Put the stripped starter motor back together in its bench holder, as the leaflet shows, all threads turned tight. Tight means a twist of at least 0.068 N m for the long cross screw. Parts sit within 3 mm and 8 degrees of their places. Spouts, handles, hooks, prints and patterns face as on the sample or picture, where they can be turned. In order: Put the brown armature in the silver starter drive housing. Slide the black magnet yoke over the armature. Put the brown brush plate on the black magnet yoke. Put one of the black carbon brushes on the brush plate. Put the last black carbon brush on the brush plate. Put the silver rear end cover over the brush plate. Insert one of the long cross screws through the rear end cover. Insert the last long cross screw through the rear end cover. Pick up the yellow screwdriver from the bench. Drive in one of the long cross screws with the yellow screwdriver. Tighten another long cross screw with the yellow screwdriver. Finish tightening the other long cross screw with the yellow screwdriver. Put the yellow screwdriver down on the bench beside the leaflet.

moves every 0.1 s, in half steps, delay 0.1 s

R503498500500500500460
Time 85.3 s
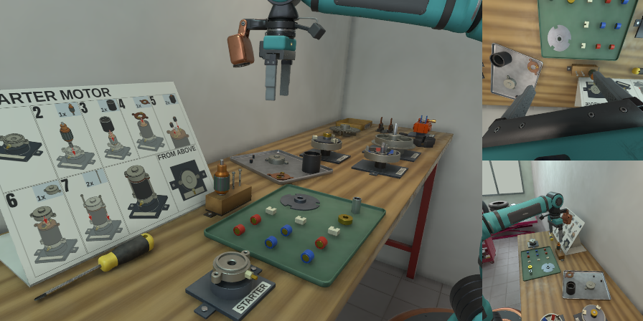C517 R523519451500600500462500407110

R500490497500496500460
R494482495500490500460
R476488485500470500465
R451508474500446500500
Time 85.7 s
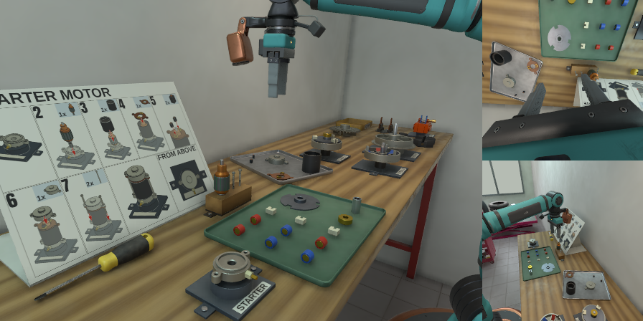C517 R523517451500600500466500406058

R431534461500422500500
R416554453500408500500
R412566449500400500500
R410572448499396502500
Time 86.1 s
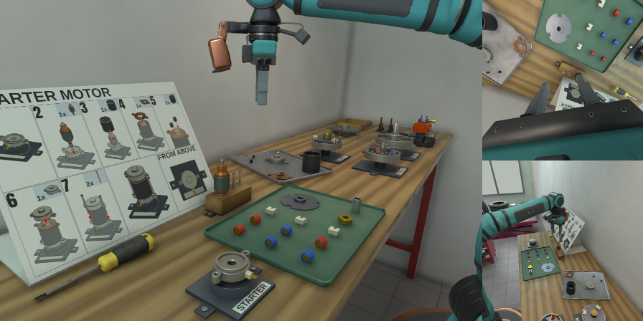C517 R511523445500600501508501400052

R412576449499398502500
R416576450499402502500
R432572459500420500500
R454562473500444500500
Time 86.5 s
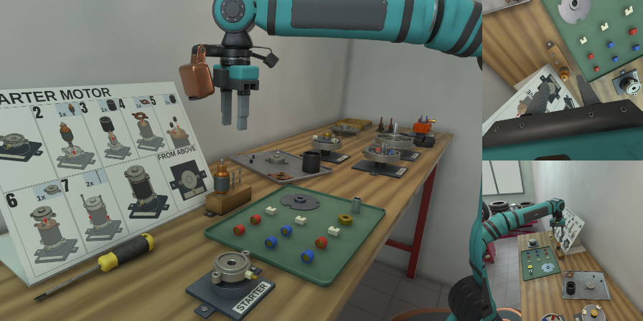C517 R497535436500600501560500420052

R476542485499470502500
R492522493
R498508499499496502500
hold
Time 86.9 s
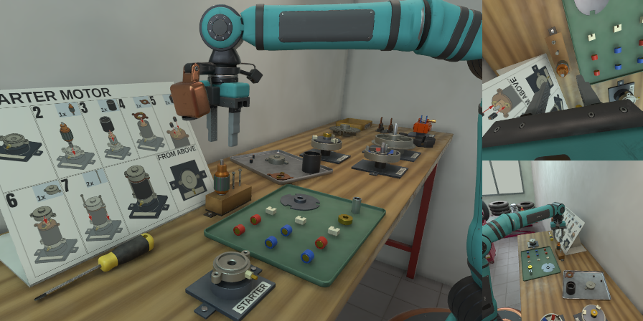C517 R492542434500600500574500433052

R502498501
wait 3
R504496501
R504494501
hold
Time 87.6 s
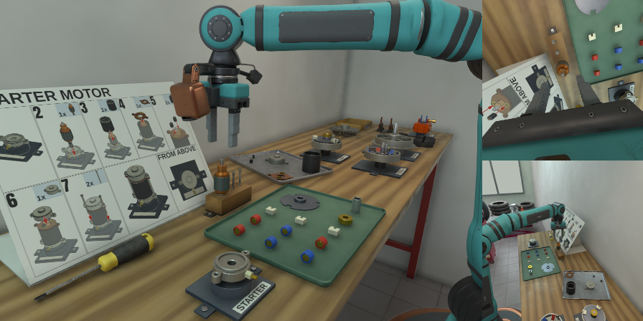C517 R492543434500600500574500433052

hold
hold
R503500500
R503516500
R500536500
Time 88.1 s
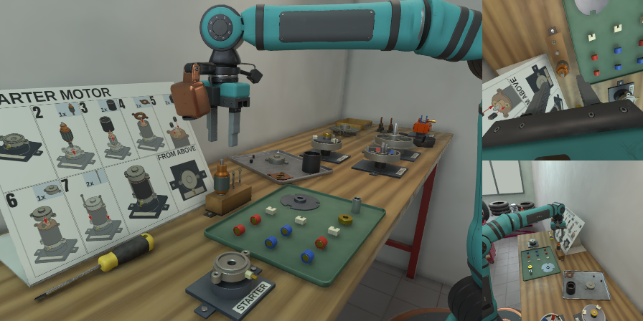C517 R492542434500600500574500433052

R500564500
R500584500
R503592500
R503590500
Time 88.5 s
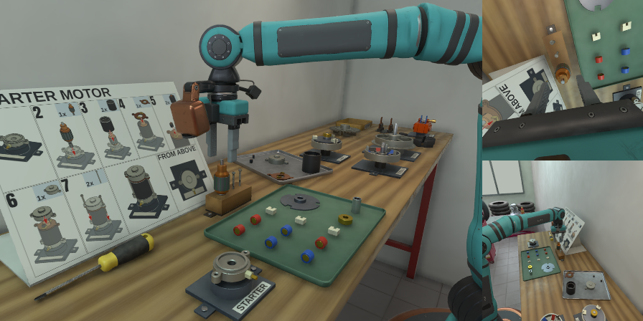C517 R492553434500600500574500433052

R503572500
R502552501
R502528501
hold
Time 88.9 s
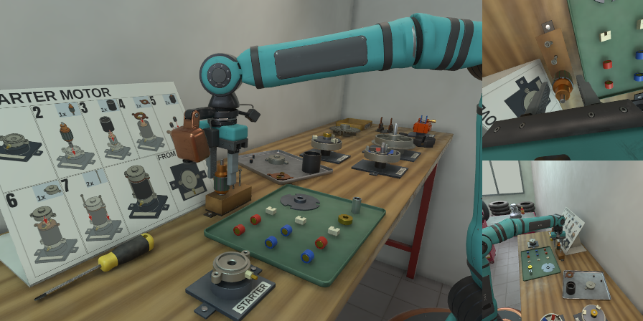C517 R492565434500600500574500433052

hold
hold
hold
R503498500500500500494
hold
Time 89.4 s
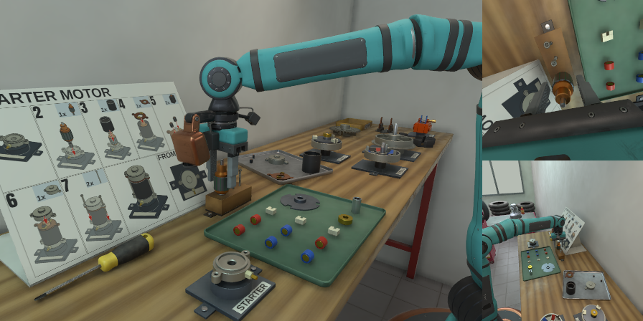C517 R492566434500600500574500433052

R503498500500500500494
hold
R502496501500500500494
hold
